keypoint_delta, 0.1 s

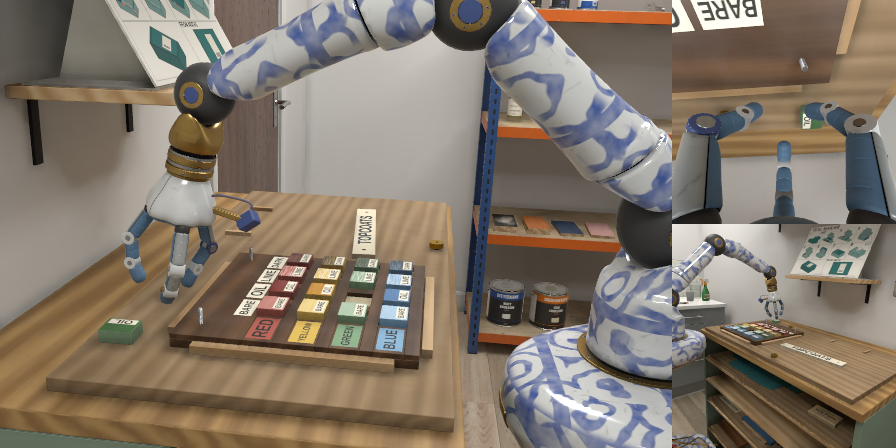R -213 335 854, -24 97 3, -65 -14 -75, 55, tips 0 -35 147, 30 18 146, -31 18 147. Base. Camera 418, 1 28 96, 100 -3 0

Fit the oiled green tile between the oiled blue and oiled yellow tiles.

R462502471488498507492495493t500500500i500500500m500500500 B500500500
